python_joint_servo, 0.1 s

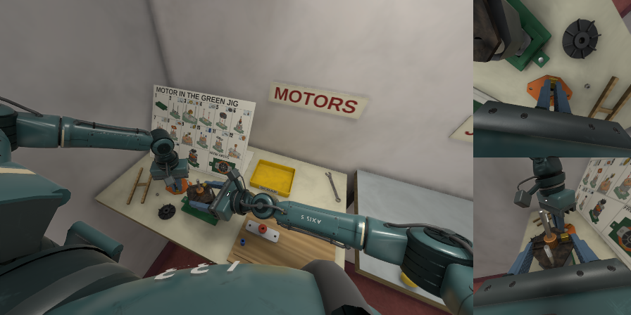R joints 60 2 -102 81 -65 4 -54, 355 263 87, 0 95 -31, 100 -1 -1, 71. L joints 88 73 -120 105 81 -60 64, 377 391 23, -1 0 -100, -50 86 1, 9. Torso joints 443. Base. Head 24 44. Camera 104 33 555, 66 29 -69, 41 -91 0
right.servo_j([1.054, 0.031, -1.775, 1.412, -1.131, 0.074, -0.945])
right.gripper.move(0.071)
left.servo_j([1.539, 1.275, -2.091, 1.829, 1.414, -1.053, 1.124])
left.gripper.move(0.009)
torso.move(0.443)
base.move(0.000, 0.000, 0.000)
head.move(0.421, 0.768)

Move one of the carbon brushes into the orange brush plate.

right.servo_j([1.053, 0.030, -1.775, 1.409, -1.131, 0.075, -0.945])
right.gripper.move(0.062)
left.gripper.move(0.019)
head.move(0.420, 0.766)
